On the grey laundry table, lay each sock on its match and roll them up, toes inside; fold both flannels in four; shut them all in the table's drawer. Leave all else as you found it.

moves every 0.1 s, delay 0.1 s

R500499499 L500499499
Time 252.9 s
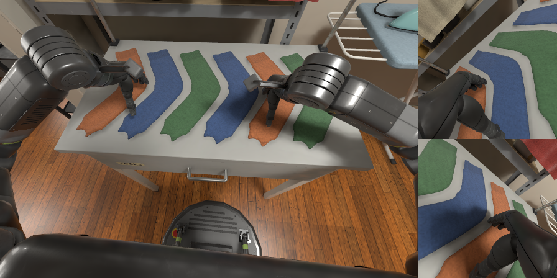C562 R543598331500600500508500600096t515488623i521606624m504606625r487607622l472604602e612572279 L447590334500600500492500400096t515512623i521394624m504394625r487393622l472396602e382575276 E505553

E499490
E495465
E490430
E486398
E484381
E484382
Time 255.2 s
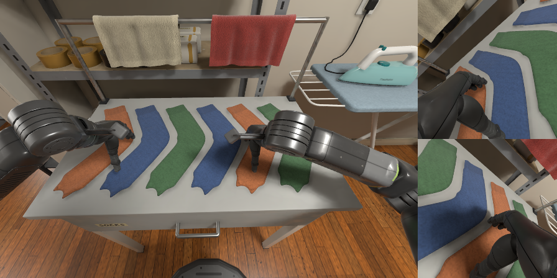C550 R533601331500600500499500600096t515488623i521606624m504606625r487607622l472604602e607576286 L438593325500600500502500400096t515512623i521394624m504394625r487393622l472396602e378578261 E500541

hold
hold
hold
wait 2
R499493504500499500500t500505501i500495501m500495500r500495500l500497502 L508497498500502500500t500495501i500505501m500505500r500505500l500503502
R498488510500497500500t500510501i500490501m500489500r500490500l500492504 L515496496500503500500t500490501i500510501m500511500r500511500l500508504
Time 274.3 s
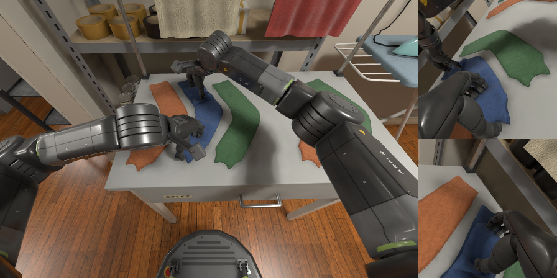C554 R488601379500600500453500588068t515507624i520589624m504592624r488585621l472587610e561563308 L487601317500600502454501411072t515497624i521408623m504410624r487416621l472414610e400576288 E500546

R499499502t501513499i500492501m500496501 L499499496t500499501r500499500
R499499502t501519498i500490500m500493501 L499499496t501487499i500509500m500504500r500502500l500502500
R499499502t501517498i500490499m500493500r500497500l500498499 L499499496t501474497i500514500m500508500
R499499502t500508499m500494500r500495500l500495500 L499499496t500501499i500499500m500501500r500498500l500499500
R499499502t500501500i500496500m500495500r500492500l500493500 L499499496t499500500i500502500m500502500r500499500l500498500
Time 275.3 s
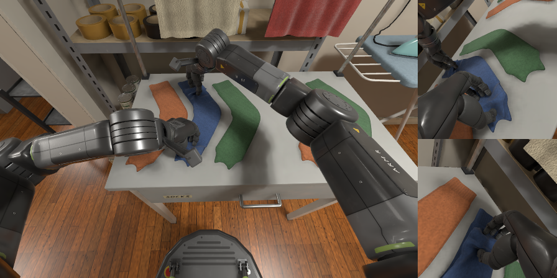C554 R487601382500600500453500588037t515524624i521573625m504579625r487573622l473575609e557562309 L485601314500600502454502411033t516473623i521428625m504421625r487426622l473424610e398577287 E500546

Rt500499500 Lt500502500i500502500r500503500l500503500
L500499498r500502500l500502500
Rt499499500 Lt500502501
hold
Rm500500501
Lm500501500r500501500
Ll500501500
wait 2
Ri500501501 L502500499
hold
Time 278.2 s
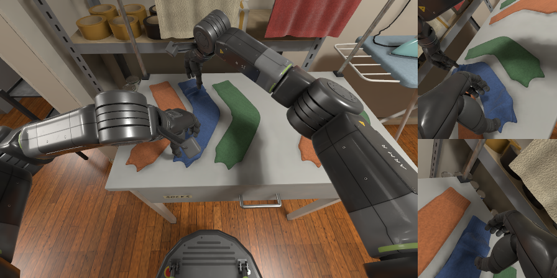C554 R486591383500600500453500588060t515510624i521584626m504584625r488585622l472587610e556556309 L485592313500600501454501411060t515491624i521416625m504416625r487416622l472413609e399571290 E500546

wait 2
R500500501t500506500i500496500m500494500r500494500l500496500
R500502502t500511500i500490500m500489500r500489500l500490500
R499504504t500512500i500489500m500488500r500488500l500490499
R498505504t500501500i500499500m500499500r500495500
R498506505t501509498i500495499m500497499r500496500l500495500
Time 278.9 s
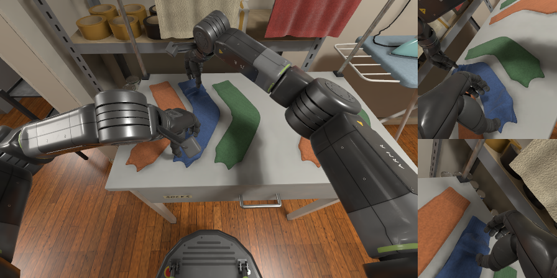C554 R486592384500600500453500588042t515518625i521575626m504574626r488575622l472577609e555556309 L485592313500600501454501411060t515491624i521416625m504416625r487416622l472413609e399571290 E500546

R498506504t500501500m500497500l500498500
R499507504t500503500i500495500m500495500l500498500
R499508502t500506499i500496499m500498499
R500508501t502521495i500490498m500495498
R500508499t500501500i500499500m500499500
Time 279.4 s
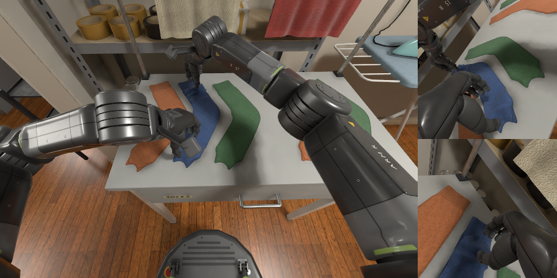C554 R485596386500600500453500588031t515524624i521570625m504570625r488571622l472573609e551557309 L485592313500600501454501411060t515491624i521416625m504416625r487416622l472413609e399571290 E500546

R501507499t499493502i500504501m500501501
R501507499e498508499
R502506499
R501505499
R501502499
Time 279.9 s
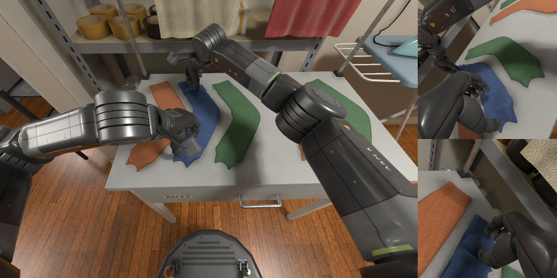C554 R484600386500600500453500588031t514524624i521570625m504570625r488571622l472573609e551560309 L485592313500600501454501411060t515491624i521416625m504416625r487416622l472413609e399571290 E500546

hold
Rt501500500
hold
Rt501499500
hold
Rt500503500i500498500m500498500r500497500l500497500
Rt500505500i500496500m500496500r500495500l500495500
Ri500496500m500495500r500495500l500495500
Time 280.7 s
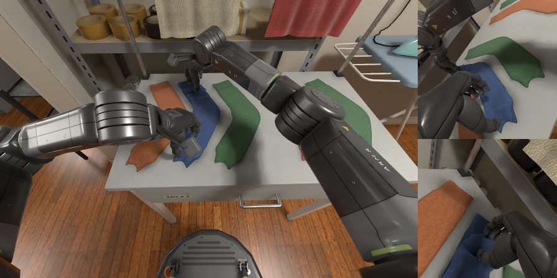C554 R485601386500600500453500588029t515525624i521569625m504569625r488569622l472571609e551560309 L485592313500600501454501411060t515491624i521416625m504416625r487416622l472413609e399571290 E500546

Rt500505500i500496500m500495500r500495500l500495500
Rt500504500i500496500m500495500r500495500l500495500
Rt500504500i500496500m500495500r500495500l500495500
Rt500505500i500495500m500495500r500495500l501495500
Rt500505500i500495500m500495500r500495500l501495500
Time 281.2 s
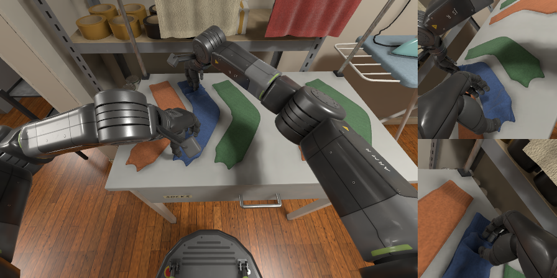C554 R484601386500600500453500588016t515531625i521563625m504561625r488561622l472563609e551560309 L485592313500600501454501411060t515491624i521416625m504416625r487416622l472413609e399571290 E500546

Rt500505500i500495500m500495500r500495500l500495500
Rt500506500i500495500m500495500r500495500l500495500
Rt500506500i500495500m500495500r500495500l500495500
Rt500507500i500495500m500495500r500495500l500495500
Rt500508500i500494500m500494500r500495500l500495500
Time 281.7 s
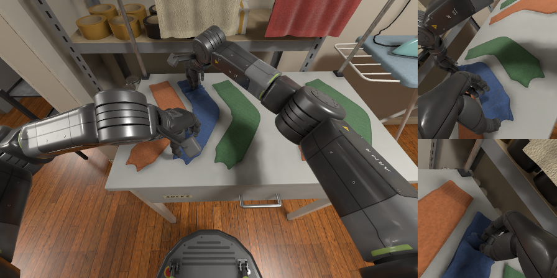C554 R484601386500600500453500588003t515537625i521556626m504554626r488553622l472555609e551560309 L485592313500600501454501411060t515491624i521416625m504416625r487416622l472413609e399571290 E500546

Rt500509499i500493499m500494499r500495500l500495500
Rt500504498i500492498m500494499
Rt501521493i499487495m500492496
Rt503535486i498481492m501489494
Rt505546479i497477489m501487493
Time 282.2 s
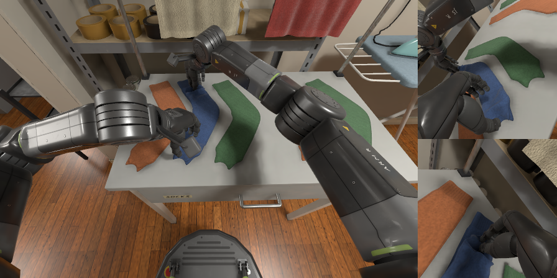C554 R484600386500600500453500588000t515537626i521552626m504551627r488547622l472549609e551560309 L485592313500600501454501411060t515491624i521416625m504416625r487416622l472413609e399571290 E500546

hold
hold
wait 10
R500498499
R500495500
R499493501
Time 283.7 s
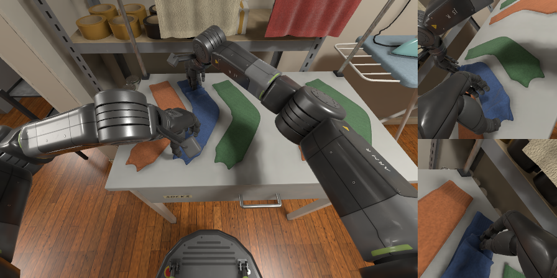C554 R485600386500600500453500588000t516540626i522554627m509553628r488547622l472549609e551560309 L485592313500600501454501411060t515491624i521416625m504416625r487416622l472413609e399571290 E500546

R499492503
R498492503e493490501
R498493504e492488501
R497494505e490488499
R497495506e486491499
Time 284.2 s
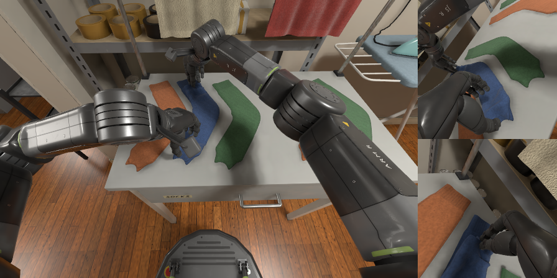C554 R484597388500600500453500588000t516540626i522553627m509552628r488547622l472549609e548556309 L485591313500600501454501411060t515491624i521416625m504416625r487416622l472413609e400571290 E500546

R497495506e484491498
R497497506e483492498
R498497506e482492497
R498498505e483494497
hold
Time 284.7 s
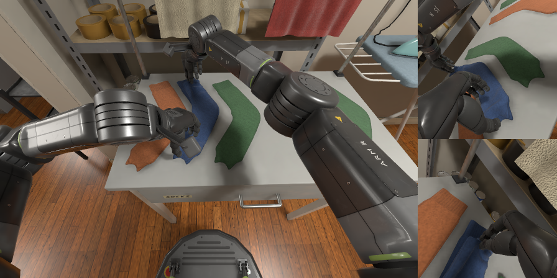C554 R482596391500600500453500588000t516540626i522553627m509552628r488547622l472549609e541552308 L485591313500600501454501411060t515491624i521416625m504416625r487416622l472413609e400571290 E500546

R500499500
hold
hold
hold
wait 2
R502499498
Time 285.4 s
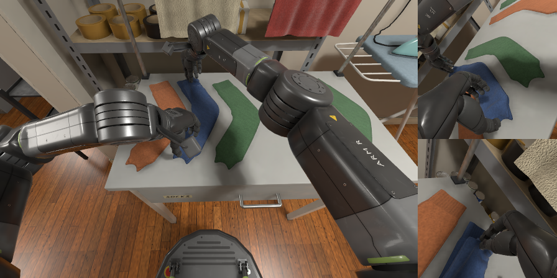C554 R481596392500600500453500588000t516540626i522553627m509552628r488547622l472549609e539551308 L485591313500600501454501411060t515491624i521416625m504416625r487416622l472413609e400571290 E500546

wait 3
R501498498
hold
Re498504499
hold
R501499498502500501500
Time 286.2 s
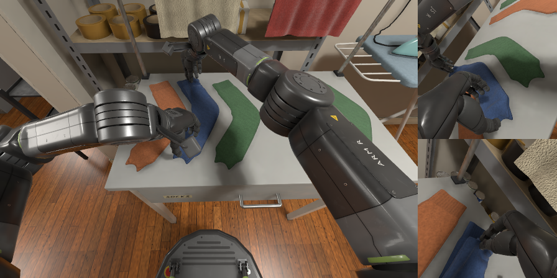C554 R481596392500600500453500588000t516540626i522553627m509552628r488547622l472549609e540551308 L485591313500600501454501411060t515491624i521416625m504416625r487416622l472413609e400571290 E500546

R501498498504500502500
R502498497507500504500
R501498497509500505500
R501500496510500506500e529508502
R500500496511500506500
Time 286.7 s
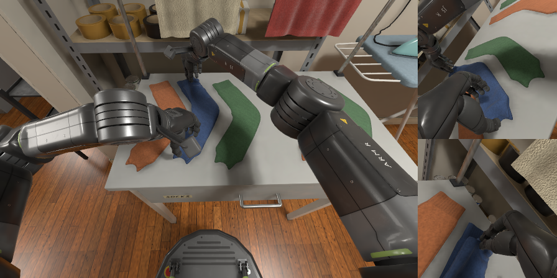C554 R481596392496600508453491588000t516540626i522553627m509552628r488547622l472549609e548555309 L485591313500600501454501411060t515491624i521416625m504416625r487416622l472413609e400571290 E500546

R500499496512500506500
R499499496512500507500
R500499496513500507500
R500499496513500507500
R500499496513500507500
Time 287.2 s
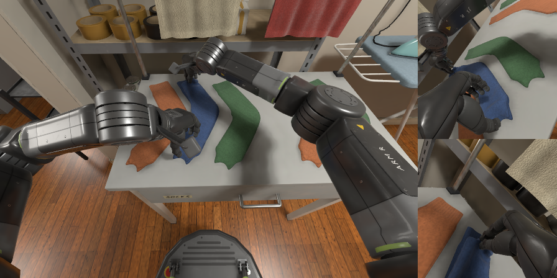C554 R480596392486595527455470584000t516540626i522553627m509552628r488547622l472549609e560560309 L485592313500600501454501411060t515491624i521416625m504416625r487416622l472413609e399571290 E500546

R499499496512500507500
R499499496511500506500
R499499497511500506500
R500499498509500505500
R501499498507499504500
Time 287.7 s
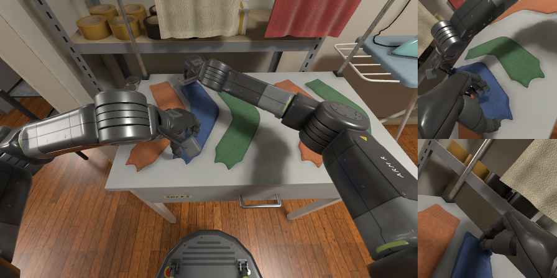C554 R479596391476586545460449576000t516540626i522553627m509552628r488547622l472549609e567568307 L485592313500600501454501411060t515491624i521416625m504416625r487416622l472413609e399571290 E500546

R501497499505499502500
hold
hold
hold
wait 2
Rt503540480i496477489m496486492r500501500l500501500
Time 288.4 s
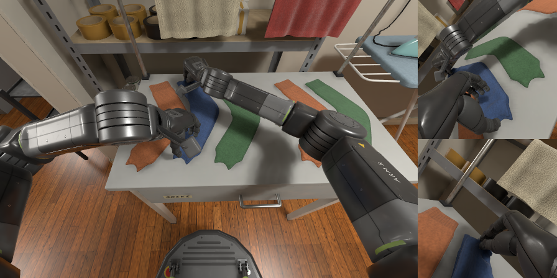C554 R479595391472582551461442572000t516540626i522553627m509552628r488547622l472549609e568572305 L485592313500600501454501411060t515491624i521416625m504416625r487416622l472413609e399571290 E500546

Rt501522491i498491496m495497496r499508501l498507501
R500498500t499493499i499511500m496514499r499520502l498522502
R499498501t500479499i500523499m498526500r499527500l500525501
R499497501t501473499i499523499m499522499r501518499l502522499
R500497501t500480499
R500496501t499491499i499505499r501505499
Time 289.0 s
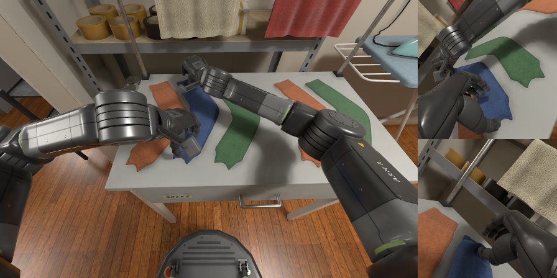C554 R479595392472582550461442572035t516524625i522573626m504575627r487573622l471575611e567572306 L485592313500600501454501411060t515491624i521416625m504416625r487416622l472413609e399571290 E500546

R499497502t499498500
R499497502
R499497501
R499496501r500501500
R499496501
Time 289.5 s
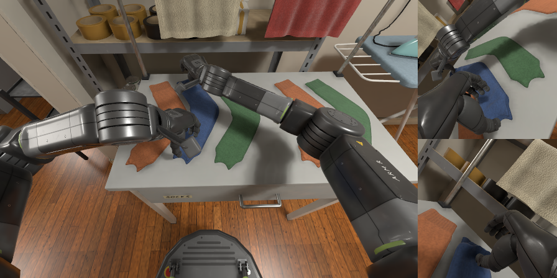C554 R478594393472582550461443572048t515516625i521578625m504578625r488578622l472580610e566571306 L485592313500600501454501411060t515491624i521416625m504416625r487416622l472413609e399571290 E500546

R500496502
R500495501
R502490499497500499500e499493502
R504484497495500498500e502485504
R507481495493500497500e505479505
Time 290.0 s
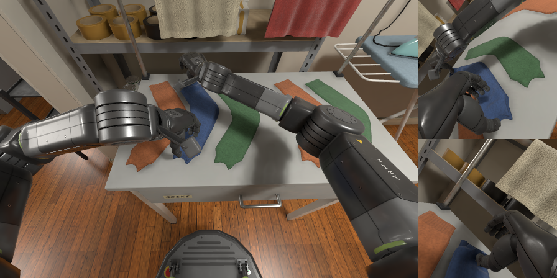C554 R478593394473582550461443573048t515516625i521578625m504578625r488578622l472580610e565569307 L485592313500600501454501411060t515491624i521416625m504416625r487416622l472413609e399571290 E500546

R510482493492500496500
R514485491492500496500
R517488490493500496500
R520491489494500496500
R522492488494500496500
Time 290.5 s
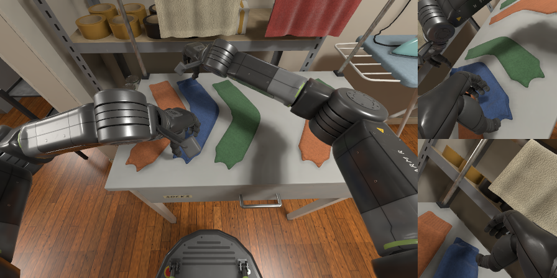C554 R483585390478589539458455579048t515516625i521578625m504578625r488578622l472580610e570560308 L485591313500600501454501411060t515491624i521416625m504416625r487416622l472413609e400571290 E500546

R526492487494500497500
R528493487493500497500
R530494487493500497500
R531495487494500497500
R531497487494500497500
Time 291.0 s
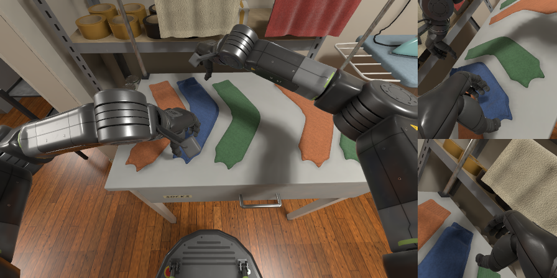C554 R495582385483594530456466583048t515516625i521578625m504578625r488578622l472580610e580554306 L485591313500600501454501411060t515491624i521416625m504416625r487416622l472413609e399571290 E500546

R530497487495500497500
R528497488495499497500
R523498490496499498500
R515498494
hold
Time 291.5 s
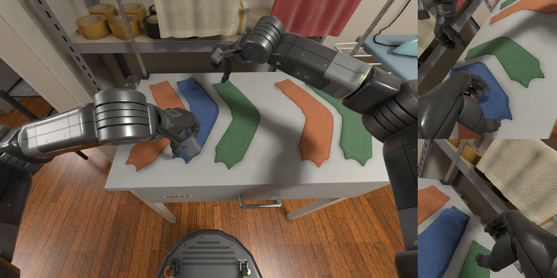C554 R509582379487597522454474585048t515516625i521578625m504578625r488578622l472580610e591552303 L485591313500600501454501411060t515491624i521416625m504416625r487416622l472413609e399571290 E500546

hold
hold
R500499499
hold
R500499499
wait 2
Re499496501
R499499499e500485500
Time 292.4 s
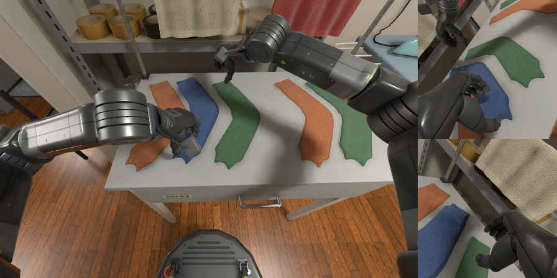C554 R511582379488597521454475585048t515516625i521578625m504578625r488578622l472580610e592552302 L485591313500600501454501411060t515491624i521416625m504416625r487416622l472413609e399571290 E500546

Re500474500
Re500468499
R501499499e499469499
Re498470498
Re495469498
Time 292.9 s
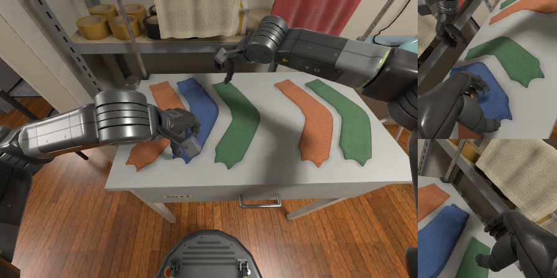C554 R511582379488597521454475585048t515516625i521578625m504578625r488578622l472580610e592541302 L485592313500600501454501411060t515491624i521416625m504416625r487416622l472413609e399571290 E500546

Re492468498
Re490469498
R501499497e492474497 Lt500495500i500505500m500504500r500505500l500505500
R505500493501499500500 L499500499t500489500i500510500m500510500r500510500l500511500
R508501488501498501500 L498500499501499499500t500488500i500512500m500512500r500512500l500511500
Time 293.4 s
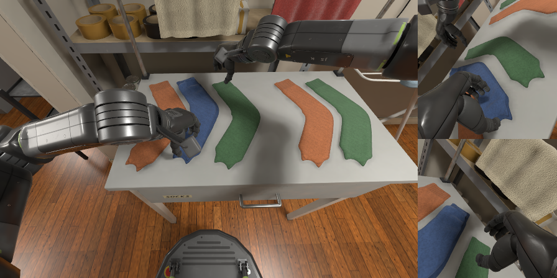C554 R511582378488597521454475585048t515516625i521578625m504578625r488578622l472580610e590526300 L485592313500600501454501411055t515488624i521419625m504418625r487418622l472417609e399571290 E500546

R511504484501497501500 L497501498501498499500t500494500i500503500m500501500r500505500l500504500
R511504482502496502500 L497501498t500501500i500501500m500501500l500501500
R512504480502495502500 L497501498501498500500t500498500i500502500m500503500r500502500l500502500
R514504479502495502500 L497502498501498500500t500489498i500507499m500505499r500502500
R515505477502495501500 L497503497501497499500t500499500i500501500m500501500l500501500
